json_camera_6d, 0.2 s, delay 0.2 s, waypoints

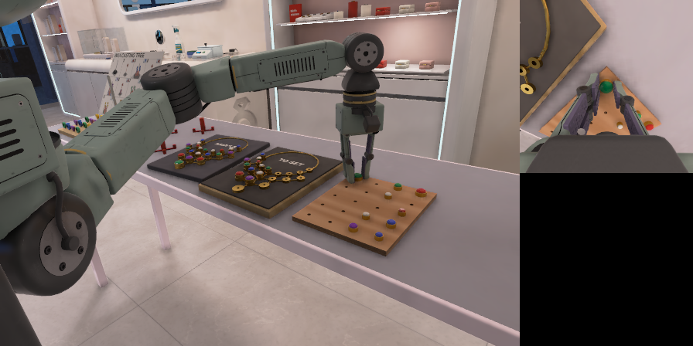R 211 -4 748, 9 91 41, 99 -10 2, 22. Base. Camera 346, -9 -91 -40
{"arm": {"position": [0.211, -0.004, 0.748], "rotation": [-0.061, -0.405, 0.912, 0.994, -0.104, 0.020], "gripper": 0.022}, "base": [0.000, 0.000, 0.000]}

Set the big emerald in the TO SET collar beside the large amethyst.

{"arm": {"position": [0.206, -0.018, 0.742], "rotation": [-0.052, -0.405, 0.913, 0.995, -0.101, 0.012], "gripper": 0.000}, "base": [0.000, 0.000, 0.000]}
